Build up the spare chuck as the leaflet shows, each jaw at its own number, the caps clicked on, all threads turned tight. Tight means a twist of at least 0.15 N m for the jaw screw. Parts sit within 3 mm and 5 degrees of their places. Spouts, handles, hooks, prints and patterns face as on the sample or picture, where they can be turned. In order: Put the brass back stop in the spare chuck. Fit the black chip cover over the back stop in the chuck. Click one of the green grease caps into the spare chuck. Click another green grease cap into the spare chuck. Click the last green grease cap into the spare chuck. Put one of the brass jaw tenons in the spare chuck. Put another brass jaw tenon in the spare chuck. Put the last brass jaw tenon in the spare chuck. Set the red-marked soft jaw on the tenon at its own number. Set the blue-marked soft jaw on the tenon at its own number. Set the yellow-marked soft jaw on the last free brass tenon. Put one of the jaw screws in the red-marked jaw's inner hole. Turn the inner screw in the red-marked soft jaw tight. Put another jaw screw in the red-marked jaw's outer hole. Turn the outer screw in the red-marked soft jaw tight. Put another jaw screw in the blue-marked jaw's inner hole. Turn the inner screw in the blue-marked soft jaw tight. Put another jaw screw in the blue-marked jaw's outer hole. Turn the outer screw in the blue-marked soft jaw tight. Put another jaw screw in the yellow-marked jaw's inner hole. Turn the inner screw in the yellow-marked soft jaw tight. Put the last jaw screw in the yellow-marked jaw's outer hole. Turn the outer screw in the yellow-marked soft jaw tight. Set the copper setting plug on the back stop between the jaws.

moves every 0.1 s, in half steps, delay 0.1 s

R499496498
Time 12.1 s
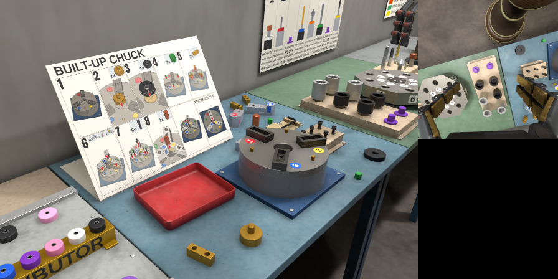C528 R645559503500600500414500448132e647414431

R498494496
R498492496
R493486490
R484478481500500500460
R467474465500500500460
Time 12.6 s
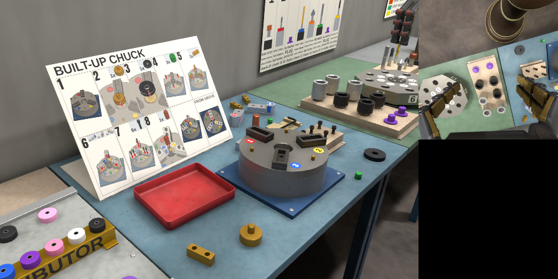C528 R645558503500600500414500448132e647413430

R447476446500500500460
R428480428500500500460
R414486415500500500460
R407492409500500500460
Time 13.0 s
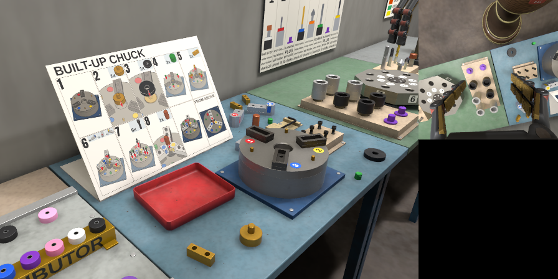C528 R635554494500600500414501449106e643409421

R406498406498500501460
R406502406499500503460
R405504404499500503460
R405506404499500503460
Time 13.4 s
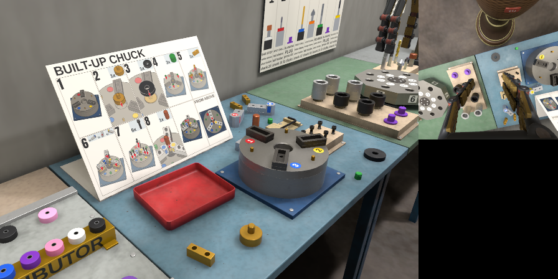C528 R616554475501600501414501449069e637405410

R404506406499498503468
R404510406
R406512406
R406514406
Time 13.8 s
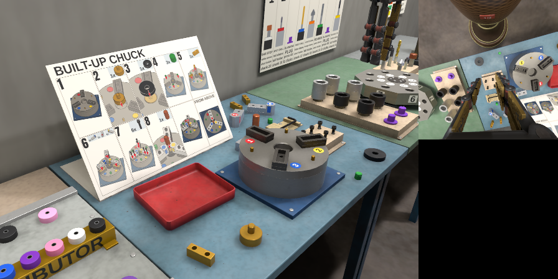C528 R597556456501600502415502448033e632404401

R406512406
R406514406
R407516407
R407518407
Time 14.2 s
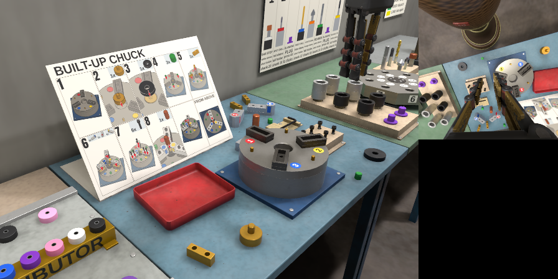C528 R578559437501600502415502448028e624405396

R405518408
R404518406
R406522406
R407524407
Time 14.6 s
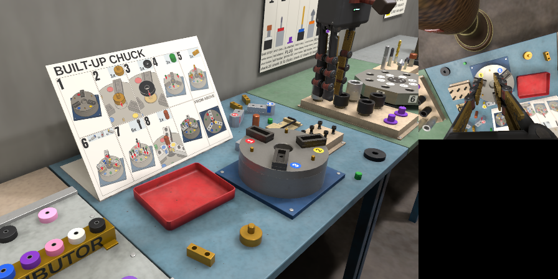C528 R558563418501600502415502448028e612408392

R407526407
R407526409
R408530411
R416532418
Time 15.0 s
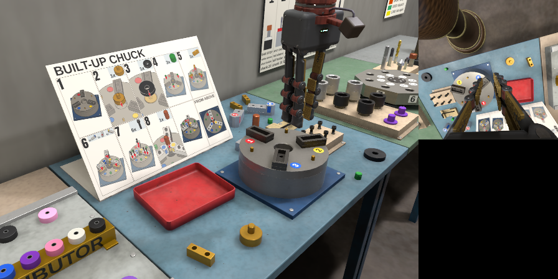C528 R539569400501600502415502448028e598414386

R428534428
R445532446
R463530465
R482522482
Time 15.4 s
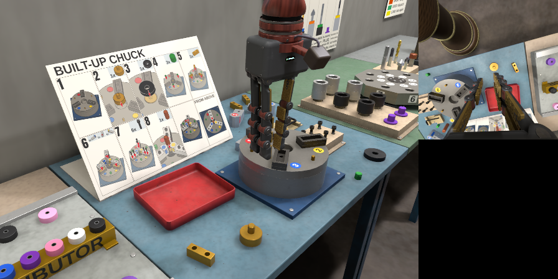C528 R524576385501600501415502448028e586421380

R494514492
hold
hold
hold
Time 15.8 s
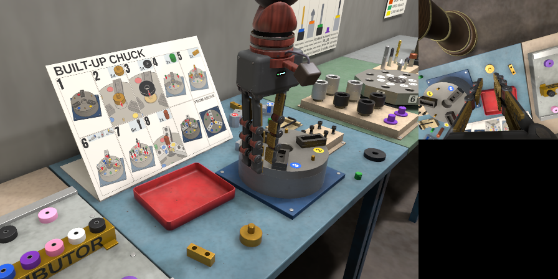C528 R522580382500600501415501448028e582424379

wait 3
R504496500
R504494500
hold
hold
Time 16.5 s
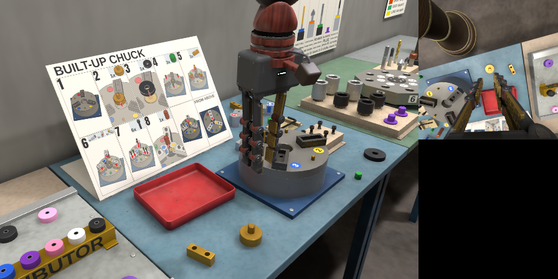C528 R522579382500600500415500448028e582424379

hold
R504498498
R504506498e489512501
R504518498e490526503
R503534501e487540502
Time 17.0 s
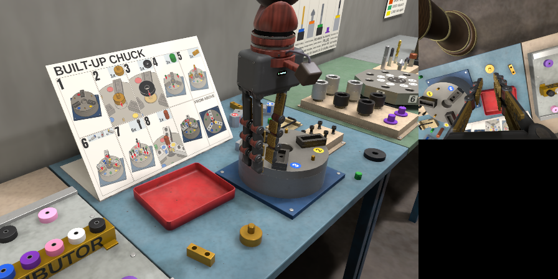C528 R522580382500600500415500448028e582424379

R503542501e487548502
R502540499e487546502
R504534498e492542502
R504530498e494540501
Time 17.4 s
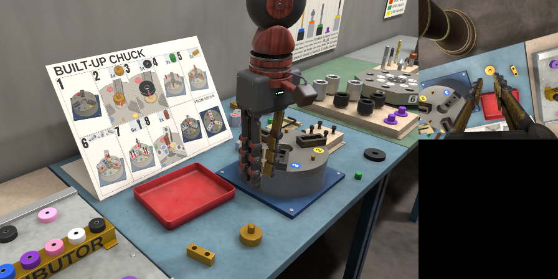C528 R522588383500600500415500448028e581432379

R504528500e496538502
R502528499e494538501
R502530499e492538502
R502528499e492538502
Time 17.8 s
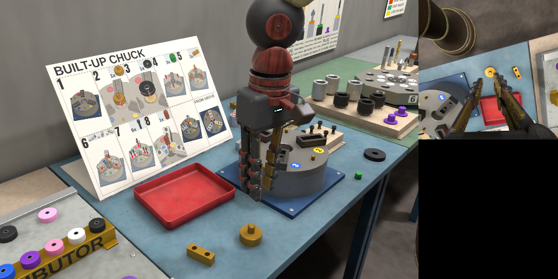C528 R522595382500600500415500448028e581439379

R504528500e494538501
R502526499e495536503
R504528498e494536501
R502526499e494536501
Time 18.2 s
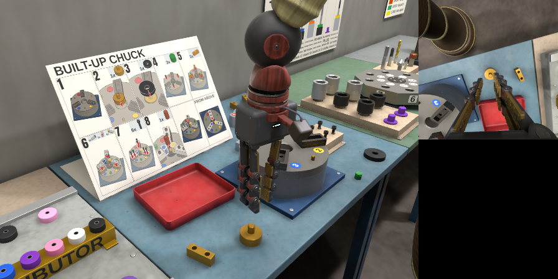C528 R522601382500600500415500448028e581445379

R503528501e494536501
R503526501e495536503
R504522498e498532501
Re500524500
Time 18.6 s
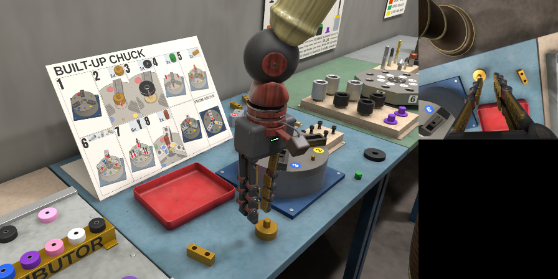C528 R522608383500600500415500448028e581451379

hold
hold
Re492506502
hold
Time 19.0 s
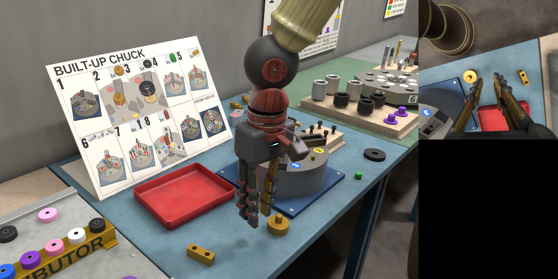C528 R522609382500600500415500448028e582453379

hold
R503494501
R505490502
R515484508
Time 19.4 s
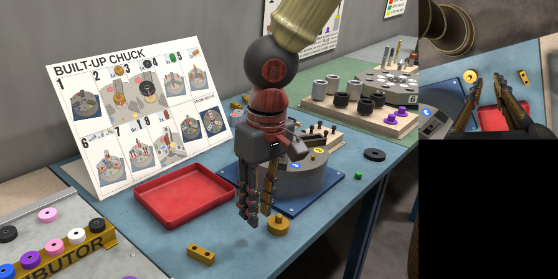C528 R522609382500600500415500448028e582453379

R529480515
R544486523
R553496528500502500500
R551508527
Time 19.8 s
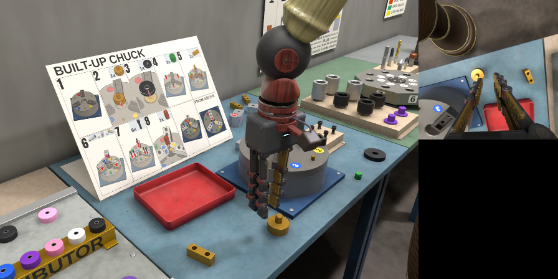C528 R528606386500600500415500448028e587450380

R539514521
R521514512499500498500
R509508505
R502502499
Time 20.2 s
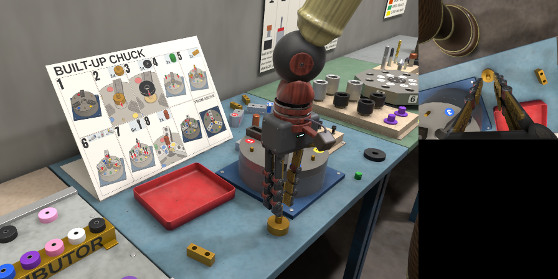C528 R534609390500600500414500449028e588450383

hold
hold
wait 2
R502502499
R504510498
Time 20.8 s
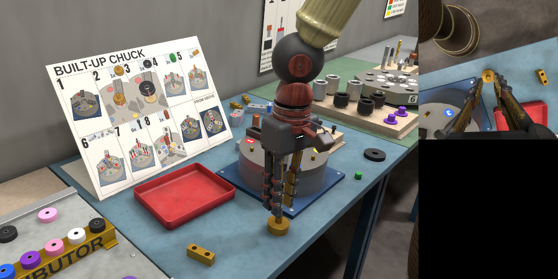C528 R534610390500600500414500449028e588450383

R504526498501500502500
R504534498
R502530499
R502516499
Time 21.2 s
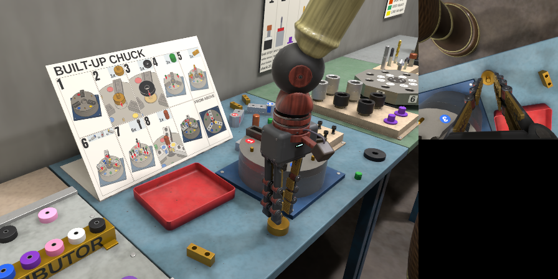C528 R535615390500600500414500449028e585453383

R504506500
hold
hold
R502496499500500500480
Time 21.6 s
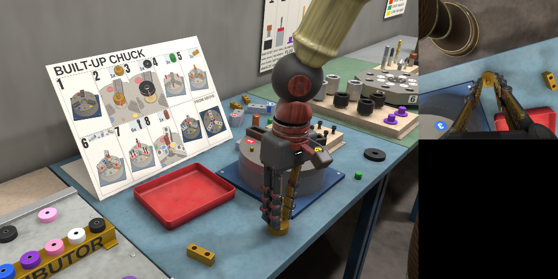C528 R535617390500600500414500449028e583455384

hold
hold
hold
hold
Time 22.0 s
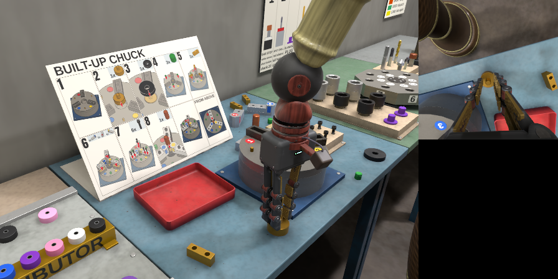C528 R534617390500600500414500449025e583455384

hold
hold
R502498499
hold
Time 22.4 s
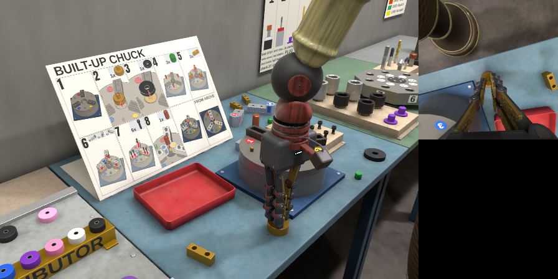C528 R535617390500600500414500449012e583455384

R502498499500500500495
hold
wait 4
R502494499
R502490499
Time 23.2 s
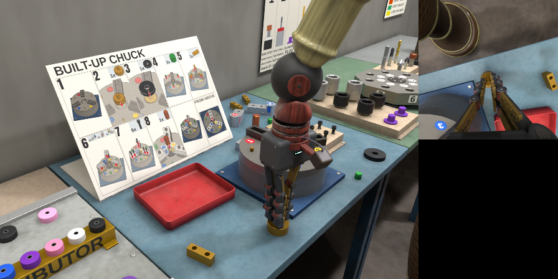C528 R534617390500600500414500449012e583455384

R502478499
R503462501
R504438505
R506416513
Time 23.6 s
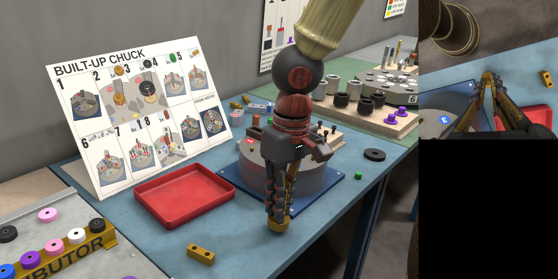C528 R535613390500600500414500449012e585453383

R509398527
R512394543
R517400567
R522412587
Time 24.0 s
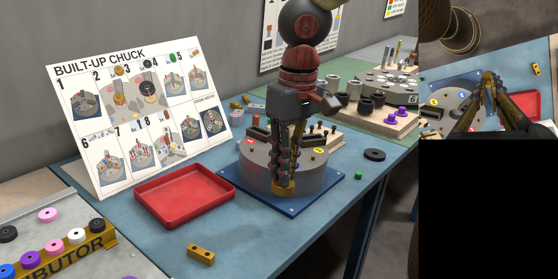C528 R536594396500600500414500449012e598443384

R529436606
R530460617
R530488619
R528508613
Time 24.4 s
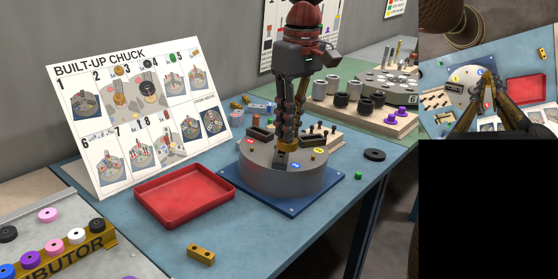C528 R541583418500600499414499449012e608438390

R526528596
R523540575
R516540548
R510534526
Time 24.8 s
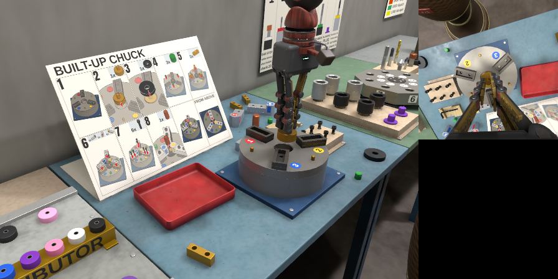C528 R546590436500600499414500449012e606441400

R504520509
R504508503
R503500501
hold
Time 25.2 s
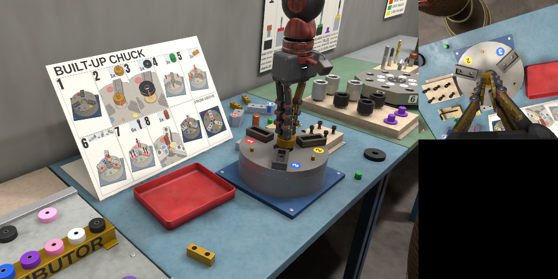C528 R546594438500600500414500449012e603443403

hold
R502494499
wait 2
R502498499
R497500499
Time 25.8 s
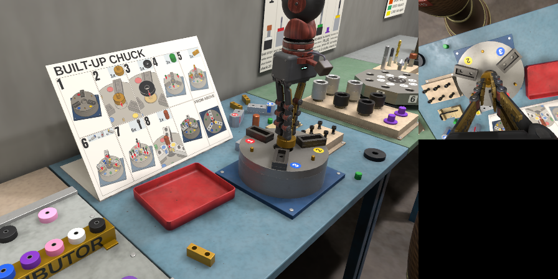C528 R546594438500600500414500449012e603444403

R495502498498500501500
R495504498
R499506498
R502506499
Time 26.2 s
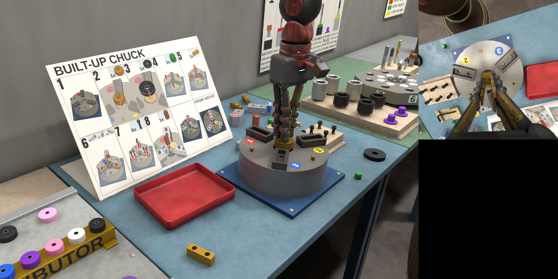C528 R545596438500600499414500449012e602445404

R502506499
R502506499
R502506499
R502506499
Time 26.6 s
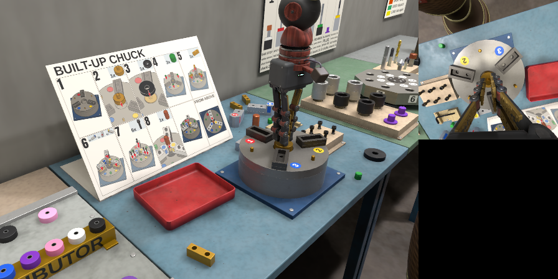C528 R545598437500600499414500449012e600446405

R502506499
R503506501
R503506501
R502504499
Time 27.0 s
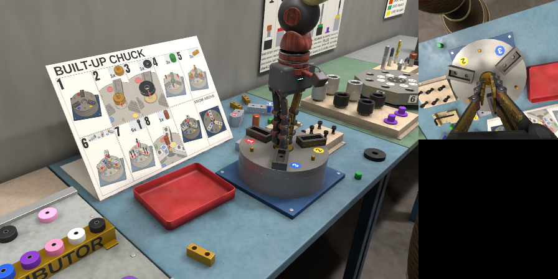C528 R545600438500600499414500449012e599447405

hold
hold
R502498499500500500510
hold
hold
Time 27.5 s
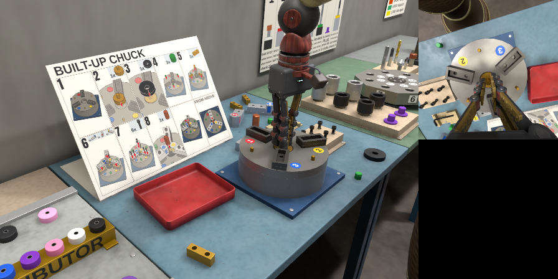C528 R545601437500600500414500449012e598447406

hold
hold
hold
hold
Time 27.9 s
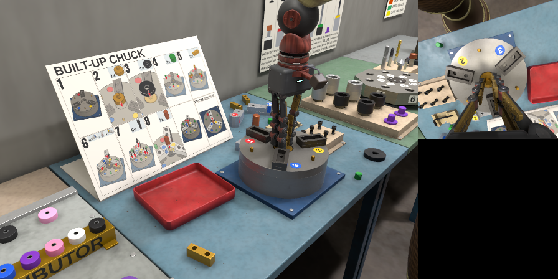C528 R544601438500600500414500449022e598448406

hold
hold
R504494498
R504484500
R504472500
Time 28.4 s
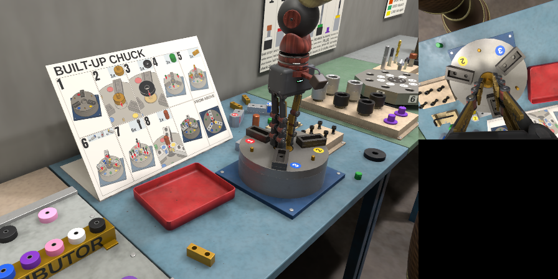C528 R545601437500600500414500449022e598447406

R513456505500500500540
R531444509500502500540
R558442519500504500540
R588458526500504500540
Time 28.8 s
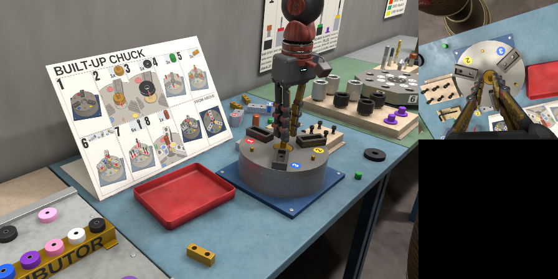C528 R547594438500600500414500449022e604443403

R609476536500506500540
R619494540500508500540
R625508542499510498534
R626522539501510497500
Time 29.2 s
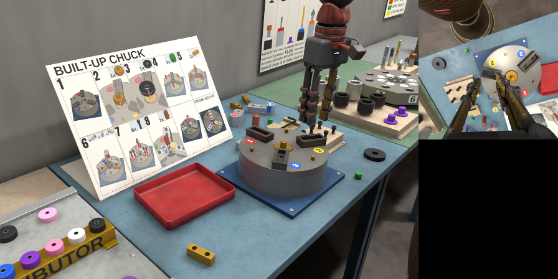C528 R567588445499600499412499453044e618438402

R624532540501508497500
R621540539502508499500
R618550537502508499500
R610558536504508498500
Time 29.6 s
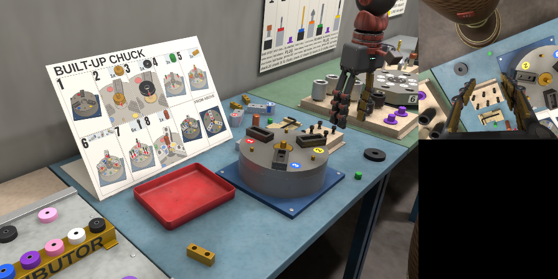C528 R591594454499600499409498458068e626438407

R597566531503508496500
R578568524501506497500
R555564518501504497500
R533554509
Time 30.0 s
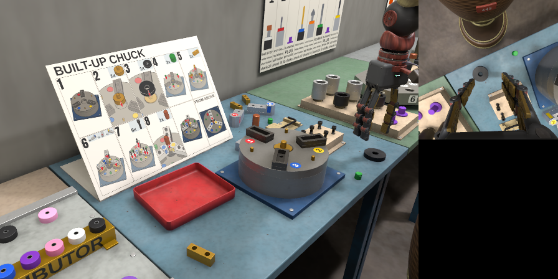C528 R610607461499600499407498463070e630444419

R515536504
R506520499
R502506499
hold
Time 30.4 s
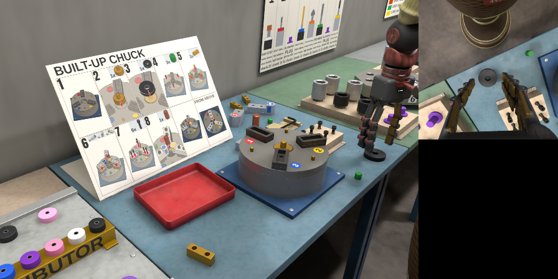C528 R615615462500600499407499464070e629449426

R502500499
hold
hold
hold
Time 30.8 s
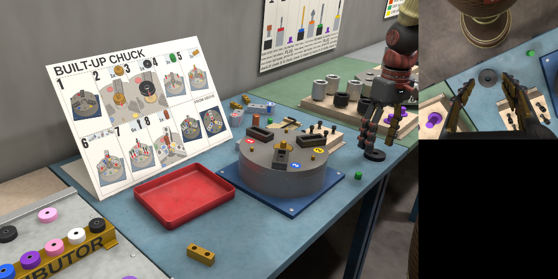C528 R615616462500600500407500464070e629450427

R502500499
R502506499500502500500
R502518499
R503526501
R503522501
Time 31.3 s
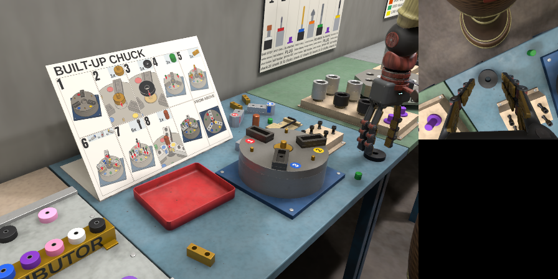C528 R615618462500600500407500464070e628451428

R502512499
hold
hold
hold
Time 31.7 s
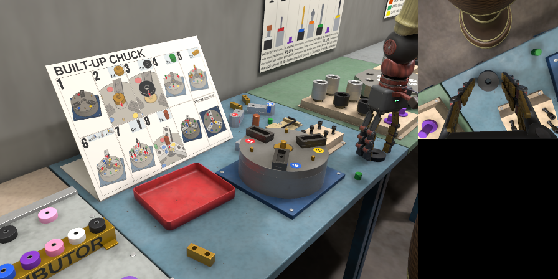C528 R615622462500600500407500464070e627454431

R502498499500500500480
hold
hold
hold
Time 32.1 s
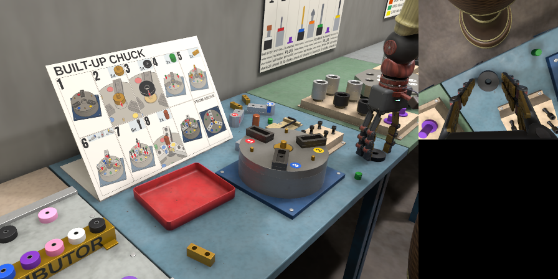C528 R615622462500600500407500464070e627454431

hold
hold
hold
hold
